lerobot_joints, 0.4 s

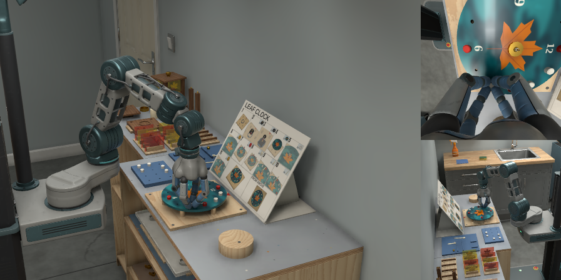R joints -33 91 16 104 0 59 -14, 399 -224 50, 0 0 -100, 72 -69 0, 9, tips 0 -13 157, 15 0 157, 0 15 157, -14 0 157. Torso joints 583. Base. Camera -140 -1639 871, 37 85 -38, 92 -39 0
{"j1.pos": -33.1, "j2.pos": 90.7, "j3.pos": 16.4, "j4.pos": 104.3, "j5.pos": 0.1, "j6.pos": 59.4, "j7.pos": -13.7, "grip.pos": 6, "thumb_x.pos": 0.0, "thumb_y.pos": -13.5, "thumb_z.pos": 157.5, "index_x.pos": 14.5, "index_y.pos": 0.0, "index_z.pos": 157.5, "middle_x.pos": 0.0, "middle_y.pos": 14.8, "middle_z.pos": 157.5, "ring_x.pos": -13.7, "ring_y.pos": 0.0, "ring_z.pos": 157.2, "t1.pos": 583.5, "forward.pos": 0.0, "left.pos": 0.0, "turn_left.pos": 0.0}

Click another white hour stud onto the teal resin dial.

{"j1.pos": -33.0, "j2.pos": 90.6, "j3.pos": 15.7, "j4.pos": 104.0, "j5.pos": 0.0, "j6.pos": 60.4, "j7.pos": -13.7, "grip.pos": 0, "thumb_x.pos": 0.0, "thumb_y.pos": -6.4, "thumb_z.pos": 153.4, "index_x.pos": 2.3, "index_y.pos": 0.0, "index_z.pos": 151.1, "middle_x.pos": 0.0, "middle_y.pos": 3.2, "middle_z.pos": 150.7, "ring_x.pos": -1.6, "ring_y.pos": 0.0, "ring_z.pos": 150.9, "t1.pos": 583.5, "forward.pos": 0.1, "left.pos": 0.0, "turn_left.pos": 0.0}
